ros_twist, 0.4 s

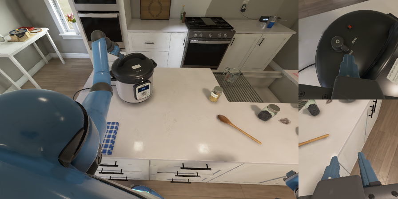R 480 -405 1144, 69 -32 -65, -42 -91 0, 40. L 679 640 1261, 62 0 -79, -1 -100 0, 0. Base. Head 32 48. Camera 97 42 1715, 57 35 -75, 53 -85 0

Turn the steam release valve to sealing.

right_twist: {linear: {x: 0.000, y: 0.000, z: 0.000}, angular: {x: 0.00, y: 0.00, z: 0.00}}
right_gripper: {position: 0.040}
left_twist: {linear: {x: 0.044, y: -0.001, z: -0.027}, angular: {x: -0.01, y: 0.00, z: 0.00}}
left_gripper: {position: 0.000}
cmd_vel: {linear: {x: 0.000, y: 0.000}, angular: {z: 0.000}}
head: {pan: 0.00, tilt: 0.00}
